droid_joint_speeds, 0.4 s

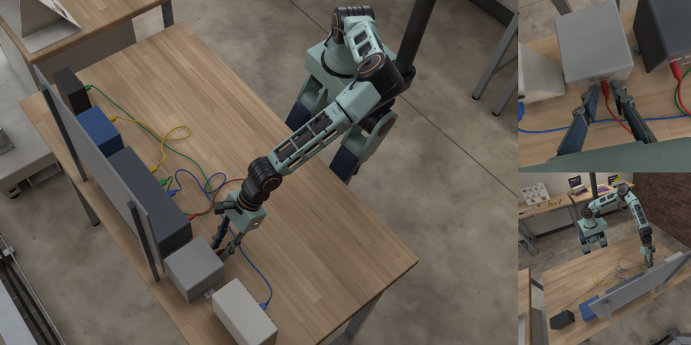R joints -58 63 -54 85 63 32 -14, 682 249 72, 49 0 -87, 1 -100 1, 28. Torso joints 405. Base. Camera 1011 785 1451, -34 -41 -85, -79 61 3

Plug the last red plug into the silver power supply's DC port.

[-0.10, -0.14, -0.07, 0.12, -0.08, 0.04, 0.02, 0.80, 0.000, 0.000, 0.000, 0.000]
